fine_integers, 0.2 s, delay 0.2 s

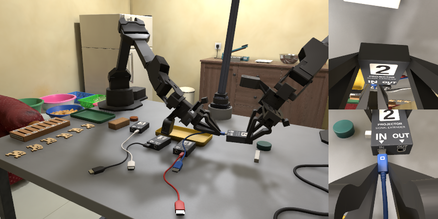R 341 74 844, -9 80 -59, 99 13 3, 10. L 341 162 852, 9 -52 -85, 99 14 2, 44. Camera 1028 235 1122, -86 -42 -29, -44 90 1
34147,7369,84433,-15234,-17632,-8105,963,34062,16154,85182,17563,20140,-4762,4414

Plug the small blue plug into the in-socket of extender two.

34090,7478,84584,-15221,-17517,-8111,483,34034,15978,85293,17407,20220,-4898,3953
